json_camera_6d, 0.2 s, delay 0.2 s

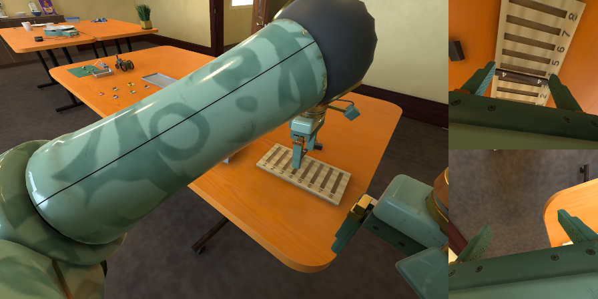R 192 150 226, 1 78 62, -66 -46 59, 110. L 218 13 550, 8 83 55, -62 47 -63, 89. Camera 1146, 0 -78 -63
{"right": {"position": [0.192, 0.150, 0.226], "rotation": [-0.750, 0.418, -0.513, -0.662, -0.464, 0.589], "gripper": 0.110}, "left": {"position": [0.218, 0.013, 0.550], "rotation": [0.778, 0.289, -0.558, -0.623, 0.470, -0.625], "gripper": 0.089}}

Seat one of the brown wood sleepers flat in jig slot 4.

{"right": {"position": [0.191, 0.150, 0.226], "rotation": [-0.750, 0.418, -0.513, -0.662, -0.464, 0.589], "gripper": 0.110}, "left": {"position": [0.220, 0.019, 0.553], "rotation": [0.778, 0.288, -0.559, -0.623, 0.473, -0.623], "gripper": 0.086}}
